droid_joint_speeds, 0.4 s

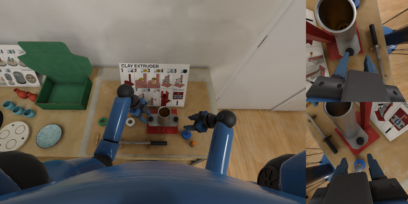R joints 18 -15 119 31 -97 -73, 379 -189 187, 24 47 -85, 88 -48 -1, 53. L joints -14 4 100 25 -106 -93, 414 41 176, -16 -39 -91, -92 39 -1, 42. Torso joints 833. Base. Camera 95 1 940, 48 0 -88, 1 -100 0

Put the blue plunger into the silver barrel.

[0.26, 0.07, -0.26, 0.10, -0.21, -0.74, 0.43, 0.01, -0.70, 0.66, -0.13, 0.57, 1.22, 0.60, 0.000, 0.000, 0.000, 0.000]
